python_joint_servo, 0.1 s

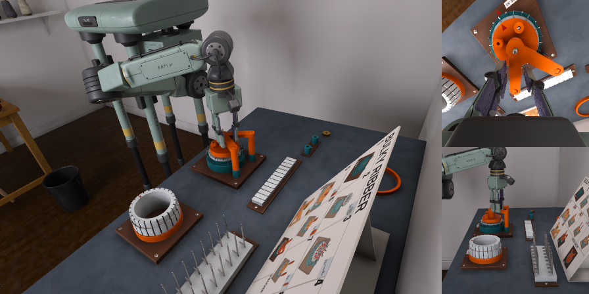R joints 96 106 -67 120 116 -101 -119, 541 -202 128, 0 0 -100, 53 85 0, 32. Torso joints 578. Base. Camera 942 -689 516, -55 62 -55, 79 60 -11
arm.servo_j([1.683, 1.855, -1.170, 2.087, 2.022, -1.764, -2.076])
arm.gripper.move(0.032)
torso.move(0.578)
base.move(0.000, 0.000, 0.000)

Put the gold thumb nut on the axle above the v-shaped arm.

arm.servo_j([1.647, 1.886, -1.131, 2.050, 2.063, -1.793, -2.081])
